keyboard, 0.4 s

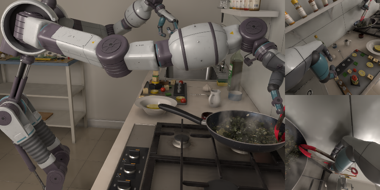R 410 272 698, -20 76 -62, 95 -1 -31, 22, tips 23 33 153, 28 77 154, 5 74 151. L 148 186 1612, -7 99 -16, -90 1 44, 7, tips 24 -38 133, 26 -78 135, 9 -54 93. Base. Camera 480, 0 32 95, 100 0 0

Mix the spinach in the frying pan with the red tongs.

R> a31 f24 w26 i2 l1 x14 thumb -1 0 0
